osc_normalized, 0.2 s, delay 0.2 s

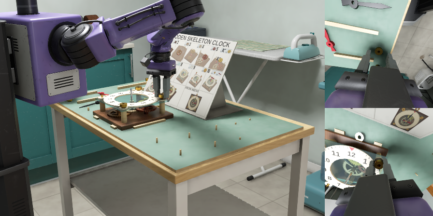R 443 -171 100, 0 0 -100, 30 -95 0, 26. L 345 282 58, 0 0 -100, -98 18 0, 46. Base. Camera -593 -1187 501, 68 67 -30, 69 -72 -2

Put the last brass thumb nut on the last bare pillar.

[0.000, 0.000, 0.000, 0.000, 0.000, 0.000, 1.00, 0.000, -0.001, -0.071, 0.000, 0.000, 0.000, 0.02, 0.000, 0.000, 0.000]
